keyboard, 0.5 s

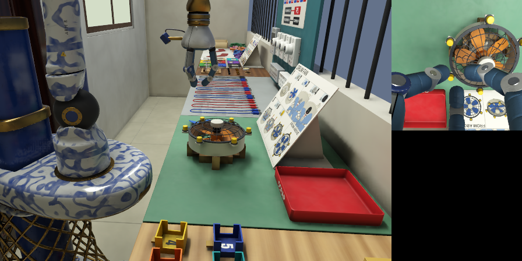R 7 183 825, 0 100 0, 55 0 83, 20, tips 0 -18 146, 16 9 146, -16 9 146. Base. Camera 1256, 0 38 93, 100 -1 0

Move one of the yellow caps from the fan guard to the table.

> d3 f74 s7
